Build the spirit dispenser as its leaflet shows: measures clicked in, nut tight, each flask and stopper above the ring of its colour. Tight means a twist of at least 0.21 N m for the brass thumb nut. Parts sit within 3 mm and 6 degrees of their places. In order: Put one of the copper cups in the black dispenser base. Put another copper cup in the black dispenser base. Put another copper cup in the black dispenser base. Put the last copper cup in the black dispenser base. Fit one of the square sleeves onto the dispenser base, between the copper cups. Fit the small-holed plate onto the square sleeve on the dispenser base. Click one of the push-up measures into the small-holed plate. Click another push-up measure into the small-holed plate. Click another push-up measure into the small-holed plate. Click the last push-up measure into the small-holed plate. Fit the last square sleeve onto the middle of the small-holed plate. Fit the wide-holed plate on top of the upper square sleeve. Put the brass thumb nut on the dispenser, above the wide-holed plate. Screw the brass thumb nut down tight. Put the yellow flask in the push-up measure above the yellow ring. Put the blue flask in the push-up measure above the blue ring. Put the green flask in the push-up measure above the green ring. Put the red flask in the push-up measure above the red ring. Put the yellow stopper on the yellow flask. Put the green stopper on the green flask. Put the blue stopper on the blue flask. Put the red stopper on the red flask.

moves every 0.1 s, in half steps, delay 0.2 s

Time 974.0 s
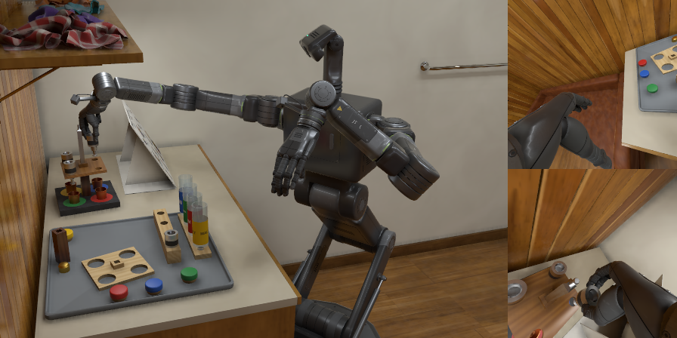C522 R356653704503600501426502567029t515523624i524566625m505567625r490543556l478542551e438623730 L523631558500600500558499581096t515512623i521394624m504394625r487393622l472396602e600627561

R504496501
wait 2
R502504500500500502500
R502510500498500502500
R502516500498500502500
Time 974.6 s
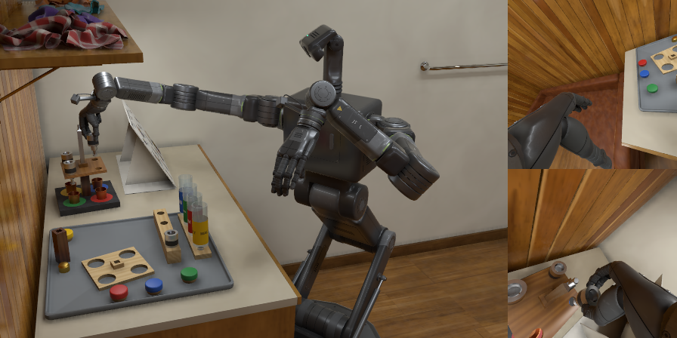C522 R357653704503600501426502567029t515523624i524566625m505567625r490543556l478542551e438623730 L523631558500600500558499581096t515512623i521394624m504394625r487393622l472396602e600627561

R502516500
R502518500
R504518501
R504522501
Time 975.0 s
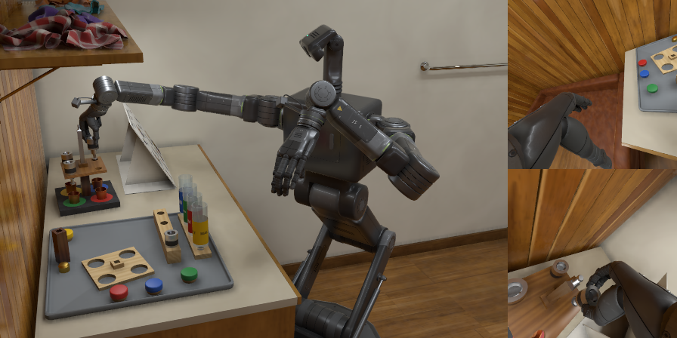C522 R356657704502600500426502567029t515523624i524566625m505567625r490543556l478542551e438624731 L523631558500600500558499581096t515512623i521394624m504394625r487393622l472396602e600627561

R504524501
R504522501t501528491m501486494
R504520501
R504518501
